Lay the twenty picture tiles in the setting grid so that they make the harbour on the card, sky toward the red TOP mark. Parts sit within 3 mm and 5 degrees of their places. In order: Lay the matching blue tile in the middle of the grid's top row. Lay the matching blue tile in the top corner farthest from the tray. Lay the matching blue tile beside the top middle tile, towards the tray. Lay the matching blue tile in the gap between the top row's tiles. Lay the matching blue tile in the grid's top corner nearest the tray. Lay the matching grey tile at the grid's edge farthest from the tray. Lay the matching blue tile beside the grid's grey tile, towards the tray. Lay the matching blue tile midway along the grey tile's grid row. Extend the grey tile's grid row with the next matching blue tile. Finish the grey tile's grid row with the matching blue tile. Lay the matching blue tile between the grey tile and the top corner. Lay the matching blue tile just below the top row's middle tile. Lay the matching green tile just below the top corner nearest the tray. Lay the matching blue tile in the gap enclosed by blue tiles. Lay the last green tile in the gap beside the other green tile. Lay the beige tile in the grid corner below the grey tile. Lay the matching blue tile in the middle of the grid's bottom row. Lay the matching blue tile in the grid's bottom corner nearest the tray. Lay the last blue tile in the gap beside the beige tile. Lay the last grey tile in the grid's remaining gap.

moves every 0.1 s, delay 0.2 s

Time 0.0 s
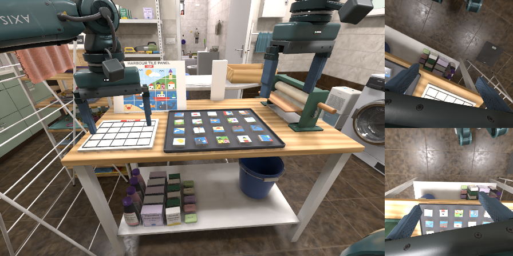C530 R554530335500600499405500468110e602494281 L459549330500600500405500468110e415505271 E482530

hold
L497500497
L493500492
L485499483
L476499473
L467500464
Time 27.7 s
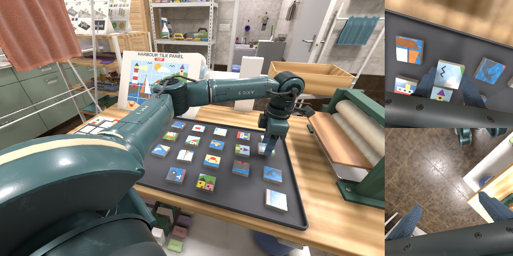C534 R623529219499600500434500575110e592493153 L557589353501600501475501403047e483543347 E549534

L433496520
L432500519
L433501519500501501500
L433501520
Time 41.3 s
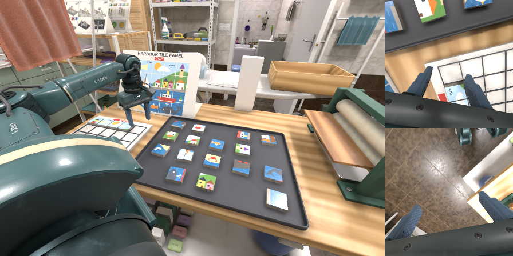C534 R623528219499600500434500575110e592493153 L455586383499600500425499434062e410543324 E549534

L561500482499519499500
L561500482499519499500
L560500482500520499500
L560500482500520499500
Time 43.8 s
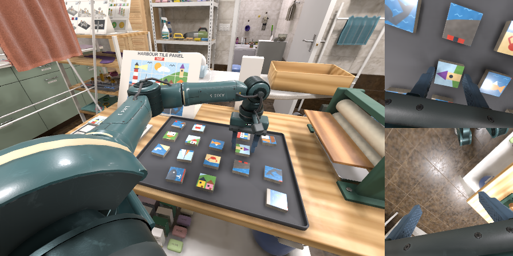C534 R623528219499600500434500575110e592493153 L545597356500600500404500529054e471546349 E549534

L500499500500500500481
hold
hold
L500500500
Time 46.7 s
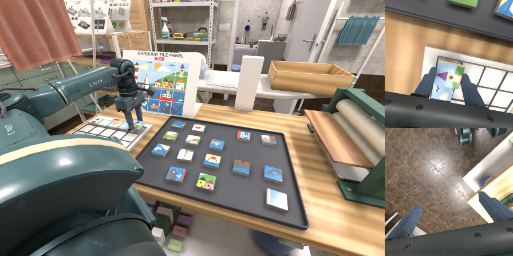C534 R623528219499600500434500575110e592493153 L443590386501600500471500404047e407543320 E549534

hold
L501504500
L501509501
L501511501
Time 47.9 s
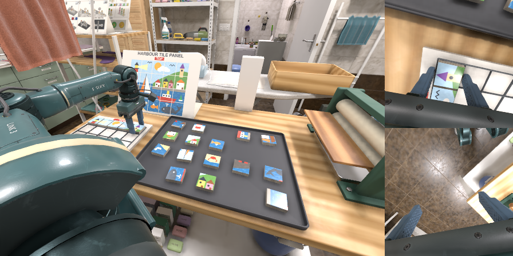C534 R623528219499600500434500575110e592493153 L443595386499600500471500404054e407543321 E549534

hold
L500493500
L501486499500499500508
L506483497500497500500
L513484493500494500500
L526487486500489500500
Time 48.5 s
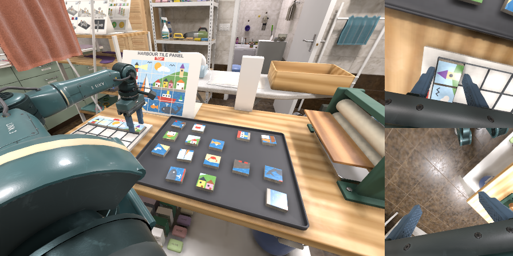C534 R623528219499600500434500575110e592493153 L444592386499600500472500404061e407543321 E549534

L538491479500483500500
L549495474500478500500
L555498471499475500500
L557499469499473500500
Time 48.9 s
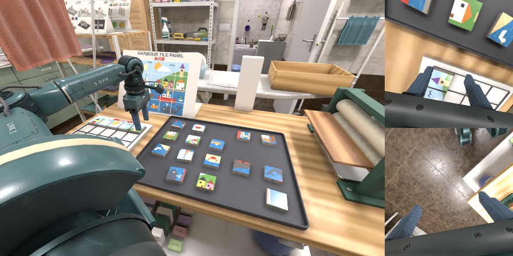C534 R623528219499600500434500575110e592493153 L457587379499600500492500400062e409542323 E549534

L557500469500473500500
L557500469500474499500
L557500469499473499500
L557500469499473499500
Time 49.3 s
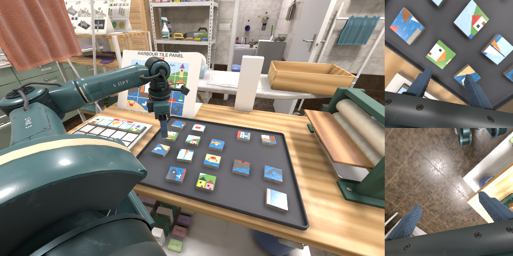C534 R623528219499600500434500575110e592493153 L481586366499600501529501404062e418543332 E549534

Re500500500 L558500469500473500500e541498525
L557502470500473500500
L557503470500473499500
L557508469499473499500
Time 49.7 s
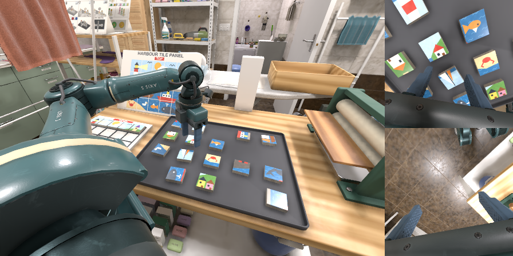C534 R623528219499600500434500575110e592493153 L506586353499600500564501423062e436542342 E549534

L556511470499474499500
L547511475500478500500
L537509481500482500500
L524505487500488499500e524499503
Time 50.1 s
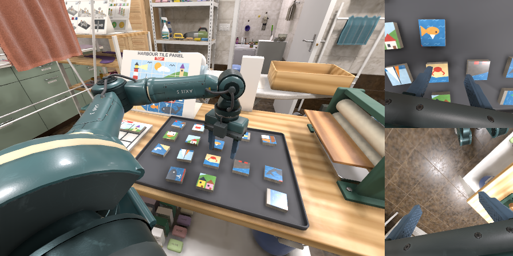C534 R623528219499600500434500575110e592493153 L530590340500600500588500452062e458544349 E549534

L513502493500494499500e512498501
Le505499500
L501500499500499500500
L500500500
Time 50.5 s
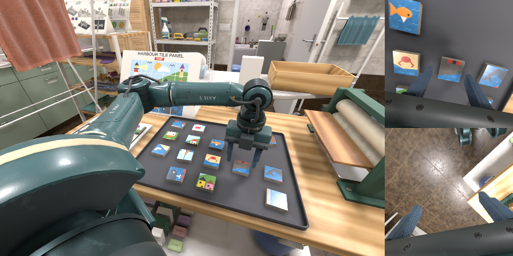C534 R623528219499600500434500575110e592493153 L539592336500600500594500466062e466544349 E549534

hold
L500501501
L500506500
L501512500499500500492
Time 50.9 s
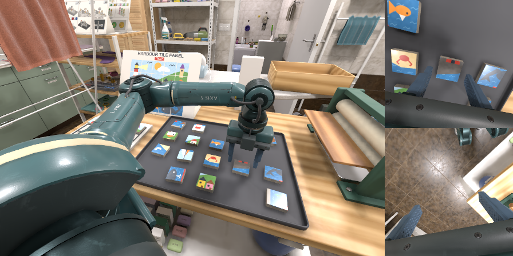C534 R623528219499600500434500575110e592493153 L539592336500600500594500466062e466544349 E549534

L501514500
L500511500
L499506500
hold
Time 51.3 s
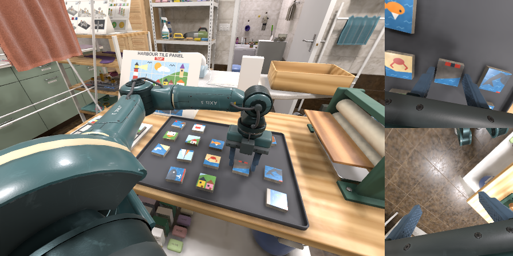C534 R623528219499600500434500575110e592493153 L539597336500600499594500466054e466546349 E549534

hold
L501500500500500500481
hold
hold
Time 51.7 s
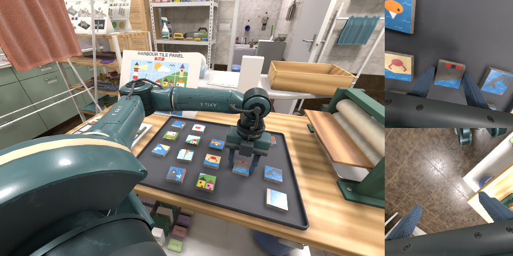C534 R623528219499600500434500575110e592493153 L539598336500600499594500466053e465546349 E549534

hold
hold
hold
L497490501
L492481502
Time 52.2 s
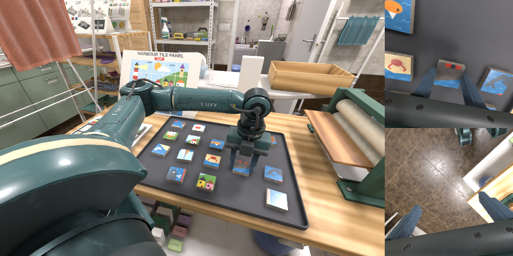C534 R623528219499600500434500575110e592493153 L539598336500600499594500466047e466546349 E549534

L475476506
L457478511
L443484516500499500500
L435490518
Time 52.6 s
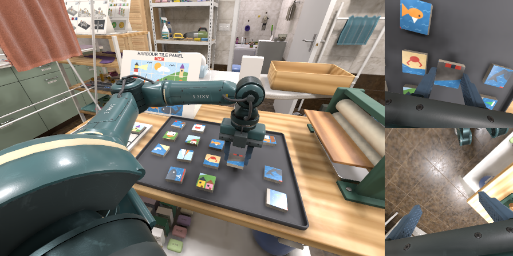C534 R623528219499600500434500575110e592493153 L529589338500600500594500466047e455543348 E549534

L432496518
L432499518
L433501518500499501500
L433501518
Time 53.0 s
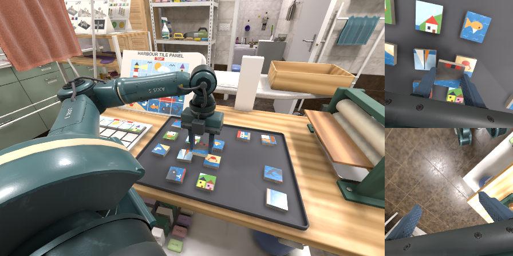C534 R623528219499600500434499575110e592493153 L501586346501600500594499467047e427543338 E549534

L433500518e452502456
Re499501501 L434499518e460504456
L433500518501499500500e466503457
L433500518e472501459
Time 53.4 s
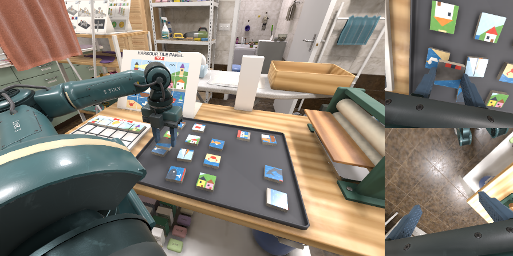C534 R623527219499600500434500575110e592493154 L472585353500600499595500468047e406542319 E549534

L433500518e480502463
L432500519500499501500e485503470
L433500519e488502474
L432500519e492500481
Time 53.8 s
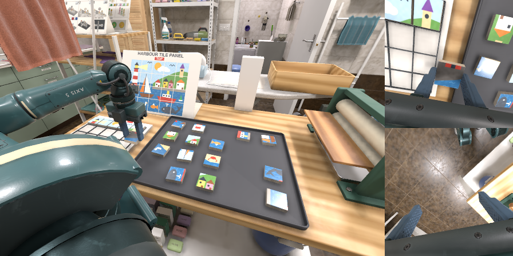C534 R623528219499600500434500575110e592493153 L443586361501600500595499469047e396544303 E549534

L432501519e495500486
L433503519501499501500e497499492
L434505519e500499500
L435507519
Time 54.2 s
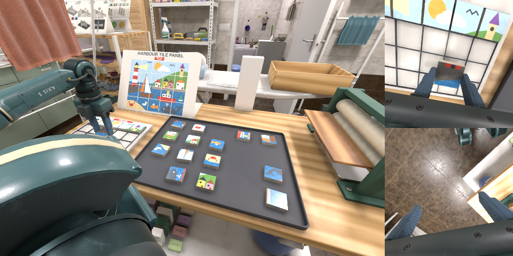C534 R623528219499600500434500575110e592493153 L414587368501600500595499470047e394544297 E549534

L445507516
L458506513
L473504509501499501500
L486501506
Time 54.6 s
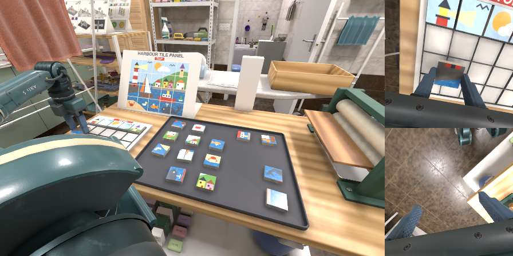C534 R623528219499600500434500575110e592493153 L390590374500600500596499471047e395543300 E549534

L495500504
hold
hold
hold
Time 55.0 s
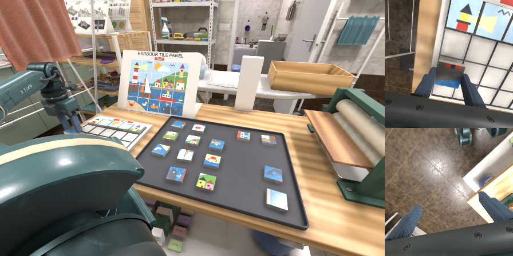C534 R623528219499600500434500575110e592493153 L386590376500600500596500471047e396543302 E549534

L500499500
L500500500
L500504500499500500500
L500508500
L501510500
L501509500
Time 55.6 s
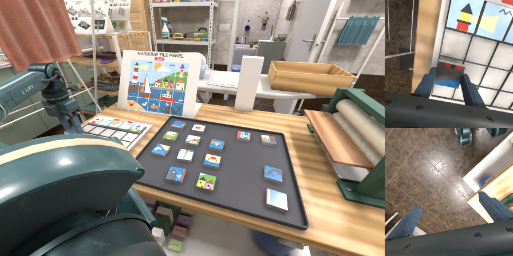C534 R623528219499600500434500575110e592493153 L386592376500600499596500471047e396543302 E549534

L500507500
L500505500500500500510
L500502500500500500507
Le500503501
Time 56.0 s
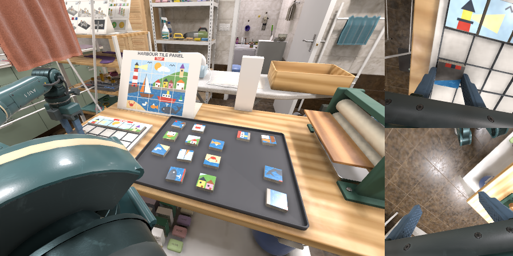C534 R623528219499600500434500575110e592493153 L386595376500600499596500471047e396544302 E549534

hold
hold
hold
hold
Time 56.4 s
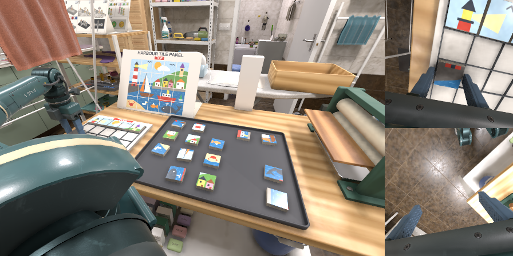C534 R623527219499600500434500575110e592493154 L386595376500600499596500471054e396544302 E549534

L500494500
L501487500500500500508
L507483499
L516483499
L531487499
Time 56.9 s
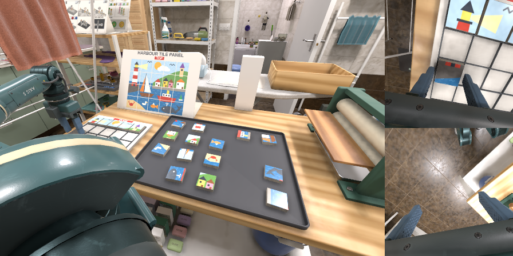C534 R623527219499600500434500575110e592493154 L387591376500600499596500471062e396543302 E549534

L546491499e500502501
L558495498e501504504
L565497497500499500500e503503509
L568499497e506501514
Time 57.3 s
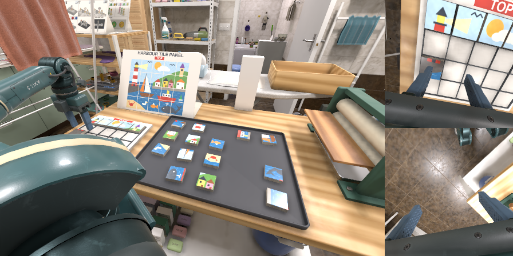C534 R623528219499600500434500575110e592493153 L402586375499600500596501471062e396543302 E549534

L570500497499499499500e510500520
L569500498e513500524
L569500498e516500528
L569500498500499500500
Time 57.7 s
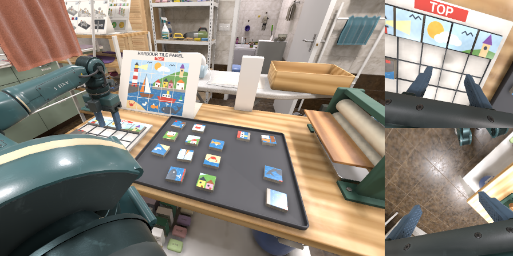C534 R623528219499600500434500575110e592493153 L431586374499600499596501473062e400543310 E549534

L569500497
L569500497500499499500
L569500497
L569500498500499499500
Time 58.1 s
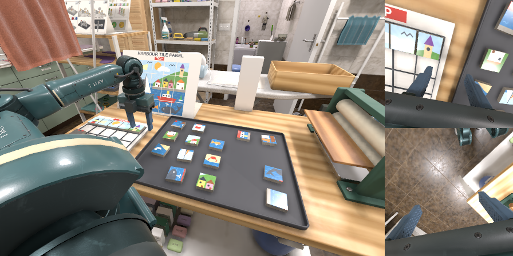C534 R623528219499600500434500575110e592493153 L460586374499600500596501474062e410543324 E549534

L569500498
L568500498500499500500
Re500500499 L567500498e551498529
L569500498e555496525
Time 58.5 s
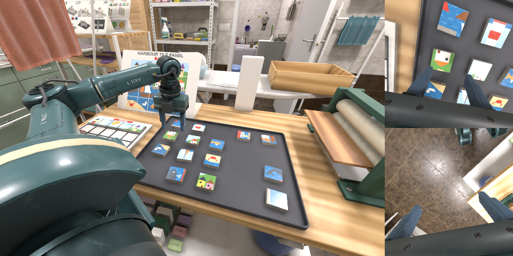C534 R623528219499600500434500575110e592493153 L490586373499600500597501475062e428543339 E549534

L568499498500499499500
L569500498
L570500498
L570502498501499500500
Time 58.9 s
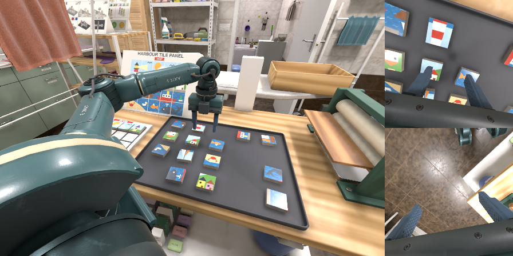C534 R623528219499600500434500575110e592493153 L519586372500600499597500476062e453542348 E549534

L569504498
L568508498500499499500
L567511499
L557511499
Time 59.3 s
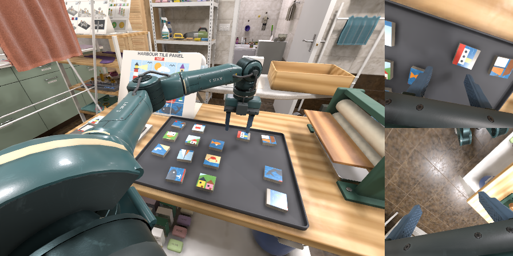C534 R623528219499600500434500575110e592493153 L549588371499600499597501478062e483542347 E549534

L544509499
L528506501
L515503501501499499500
L506501502
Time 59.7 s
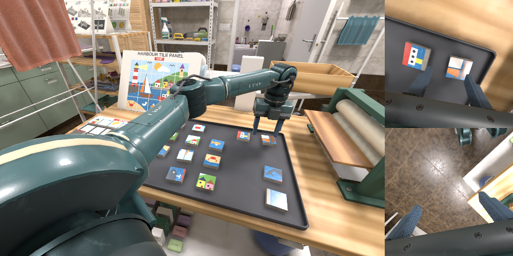C534 R623528219499600500434500575110e592493153 L571592370500600499598500478062e504543340 E549534

L501500501501500500500
L500499501
hold
hold
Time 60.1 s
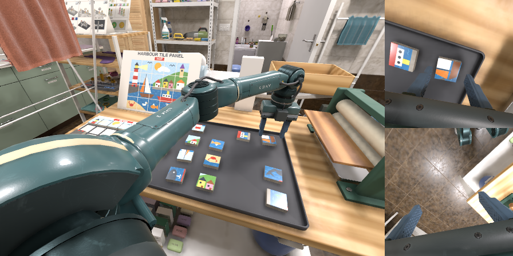C534 R623528219499600500434500575110e592493153 L574592370500600500598500479062e506542338 E549534

hold
hold
hold
L500501501
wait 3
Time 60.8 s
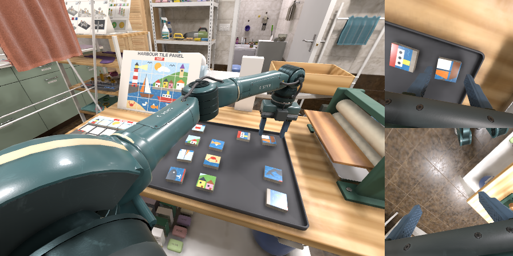C534 R623528219499600500434500575110e592493153 L574592370500600500598500479062e506542338 E549534

L499506499
L498513499500500501492
L497515500
L499511500
L500506500
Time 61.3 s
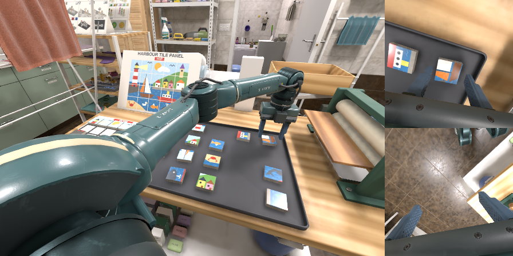C534 R623528219499600500434500575110e592493153 L573595370499600500598501478061e506544339 E549534

hold
hold
L500500500500500500481
hold
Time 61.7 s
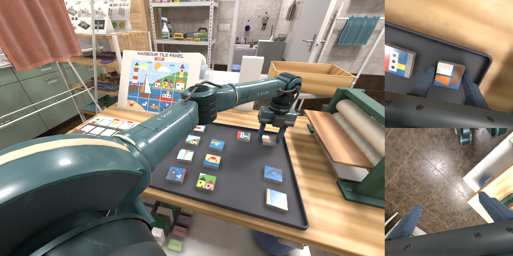C534 R623528219499600500434500575110e592493153 L573598370499600500598501478054e506545339 E549534

hold
hold
hold
hold
